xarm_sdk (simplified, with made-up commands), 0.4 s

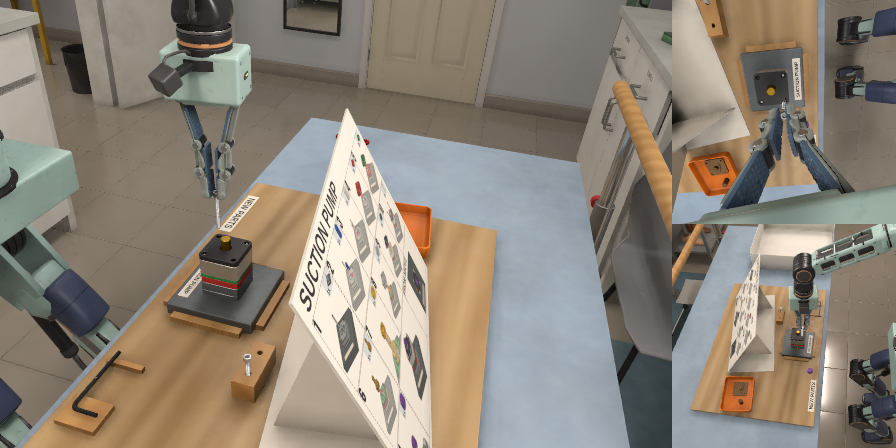R 458 14 196, 0 0 -100, -99 -16 0, 8. Base. Camera 778 -587 569, -20 82 -54, 96 27 6
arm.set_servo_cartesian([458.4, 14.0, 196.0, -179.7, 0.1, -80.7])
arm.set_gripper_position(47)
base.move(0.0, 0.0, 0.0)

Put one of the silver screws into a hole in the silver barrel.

arm.set_servo_cartesian([456.4, 16.8, 189.9, -179.8, 0.3, -80.8])
arm.set_gripper_position(0)
